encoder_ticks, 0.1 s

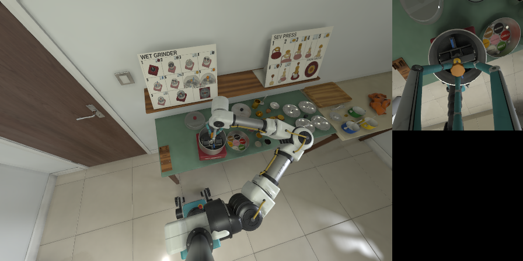R joints 119 59 -93 126 110 -97 -149, 481 -233 244, 1 -1 -100, -80 -60 0, 32, tips 0 -22 198, 19 11 199, -20 12 199. Torso joints 285. Base. Camera 120 -25 1012, 48 -12 -87, -25 -97 0
3406,2720,988,3482,3297,942,348,32,0,-22,198,19,11,199,-20,12,199,285,0,0,2048

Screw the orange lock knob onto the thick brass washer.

3393,2719,983,3473,3281,949,337,17,0,-7,194,0,-1,192,0,0,191,285,0,0,2048
